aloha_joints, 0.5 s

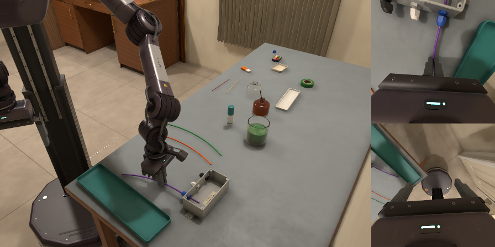R joints 14 -7 -35 95 7 -111 29, 443 22 250, 0 0 -100, 0 -100 0, 110. L joints 29 39 -44 55 -56 -34 118, 477 374 24, 4 5 -100, 68 -74 -1, 3. Torso joints 915. Camera 1108 278 751, -76 22 -61, 29 96 -2
[0.502, 0.684, -0.775, 0.951, -0.973, -0.595, 2.058, 0.03, 0.245, -0.123, -0.615, 1.661, 0.118, -1.933, 0.514, 1.00, 0.915]

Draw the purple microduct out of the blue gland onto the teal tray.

[0.363, 0.746, -0.724, 1.194, -1.072, -0.632, 2.226, 0.00, 0.246, -0.124, -0.614, 1.660, 0.118, -1.932, 0.513, 1.00, 0.915]
